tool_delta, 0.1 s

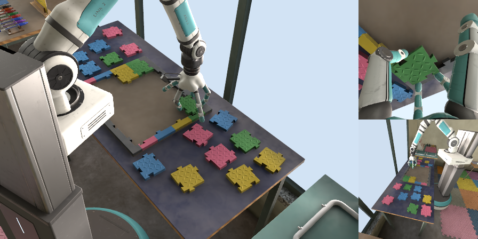R 71 901 1018, 1 100 0, 77 -1 64, 82, tips 0 -49 147, 110 -35 132, 29 40 147, -29 40 147, -109 -35 133. Base. Camera 938, 2 70 71, 100 -3 0

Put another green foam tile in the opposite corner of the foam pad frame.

R500500501499500500498t500501499i500500500m499499500r501499500l499500499 B500500500
